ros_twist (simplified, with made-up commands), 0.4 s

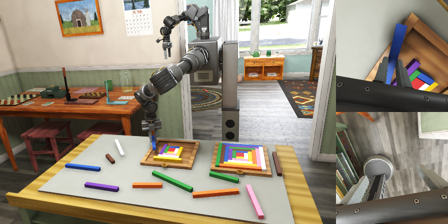R 414 -349 437, 0 0 -100, 0 -100 0, 110. L 307 471 77, 0 0 -100, -93 -36 0, 18. Base. Camera -155 1640 711, 27 -90 -35, -96 -26 -8

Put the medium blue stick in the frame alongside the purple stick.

right_twist: {linear: {x: 0.000, y: 0.000, z: 0.000}, angular: {x: 0.00, y: 0.00, z: 0.00}}
right_gripper: {position: 0.110}
left_twist: {linear: {x: -0.074, y: 0.051, z: 0.001}, angular: {x: 0.00, y: 0.00, z: -0.65}}
left_gripper: {position: 0.008}
cmd_vel: {linear: {x: 0.000, y: 0.000}, angular: {z: 0.000}}
